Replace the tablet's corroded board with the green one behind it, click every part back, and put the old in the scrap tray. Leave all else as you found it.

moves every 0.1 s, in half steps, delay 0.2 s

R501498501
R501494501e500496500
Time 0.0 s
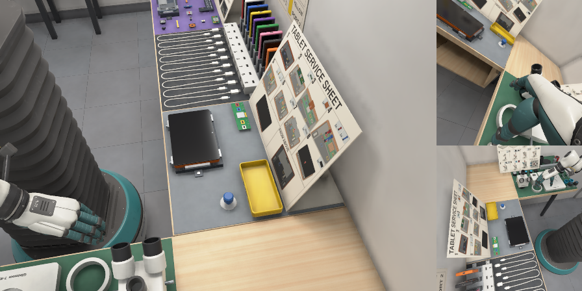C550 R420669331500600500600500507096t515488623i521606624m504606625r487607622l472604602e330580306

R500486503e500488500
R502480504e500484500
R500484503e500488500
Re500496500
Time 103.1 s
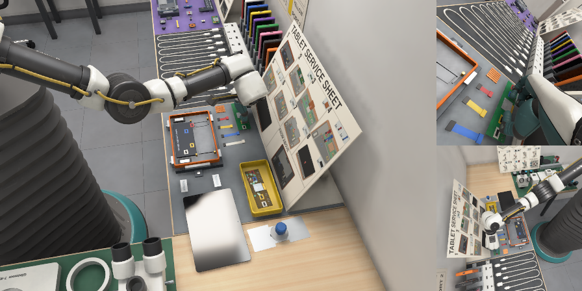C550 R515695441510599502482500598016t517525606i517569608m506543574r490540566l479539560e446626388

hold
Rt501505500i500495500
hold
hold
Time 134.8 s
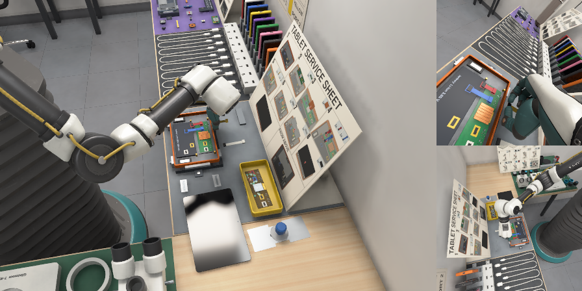C550 R492687424501600500488500599001t517534606i518557608m507544565r490541558l478541552e434635352

R450500451500494503500
R465506464
R477510477500498500500t501505498r499501499
R487510488500498500500
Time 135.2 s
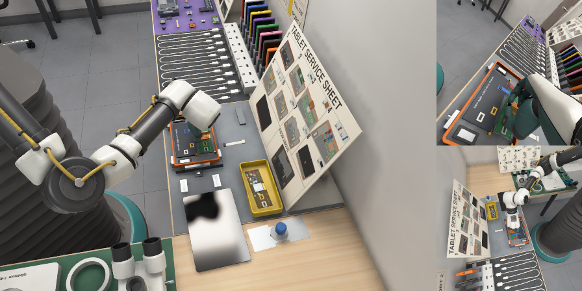C550 R480686411500600500483500599001t517534606i518557608m507544563r490542557l478542551e432626331

hold
hold
R499498501
hold
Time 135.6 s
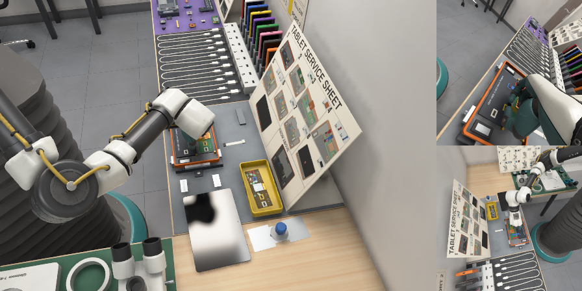C550 R477688408500600500482500598001t518534606i518557608m507545563r490543556l478542551e431623327

R499500501
R500506503500502500500
R502514504
R502518504500504500500
R500514503t501504498i501496498
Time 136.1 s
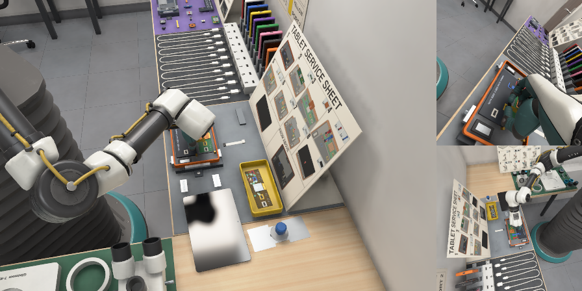C550 R477689408500600500482500598001t518534606i518557608m507545563r490543556l478542551e431624327

R499508501t500501499i500499499
Rt500499500i500501500
Rt500497501i500503500
hold
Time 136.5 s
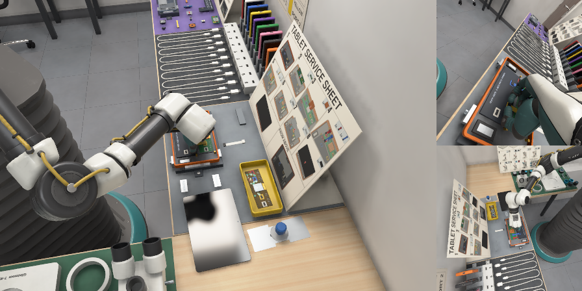C550 R477692408500600500484500599001t518534606i519557608m507545563r490543556l478542551e429627329

Rt500499500i500504500m500499504r500498502l500499501
hold
hold
Rm500500504r500500503l501500503
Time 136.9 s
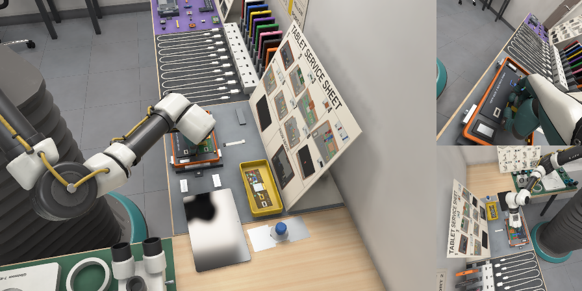C550 R477692408500600500484500599005t518532607i519560608m507544564r490542556l478541551e429627329

Rr500500504
hold
Rl500500502
R501488501r500500501
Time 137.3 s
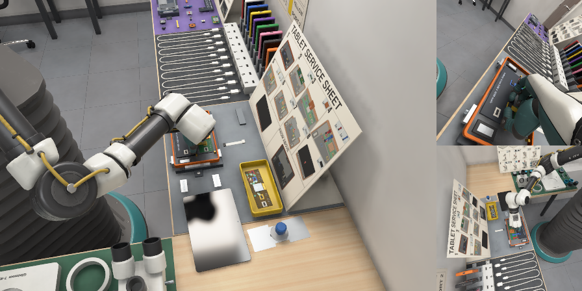C550 R477692408500600500484500599005t518532606i518562608m507543569r490541560l478541554e429627329

R504474501r500500501
R520468504m500500502r500500502l500500501
R543474509m500500503l500500502
R566480510500498500500t500499500i499501500m499500504r500500502
